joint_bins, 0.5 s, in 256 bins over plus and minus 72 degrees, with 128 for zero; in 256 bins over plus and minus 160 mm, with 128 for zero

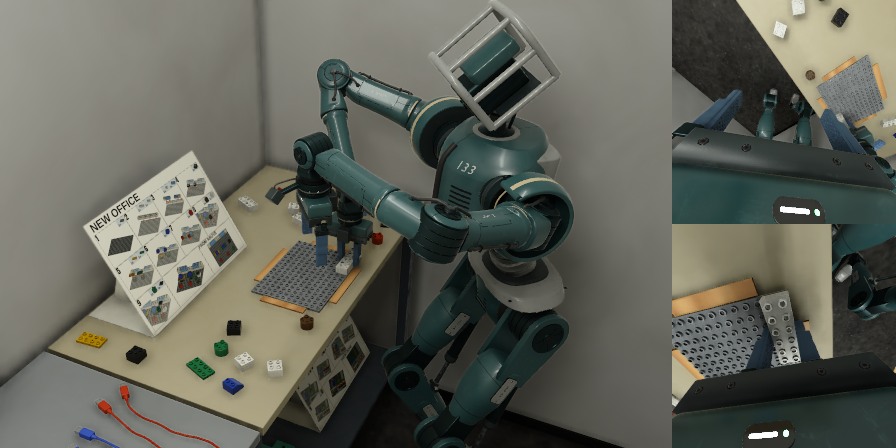R joints -66 142 33 133 -106 47 42, 299 -195 26, 1 0 -100, -76 65 0, 31. L joints 110 29 -91 90 -72 99 -118, 467 111 297, 0 0 -100, 0 -100 0, 110. Torso joints 378. Base. Camera 754 1310 1103, -23 -82 -52, -96 26 1

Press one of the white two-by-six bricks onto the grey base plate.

130 128 128 129 131 129 127 94 128 128 128 129 128 128 128 255 128 128 128 128
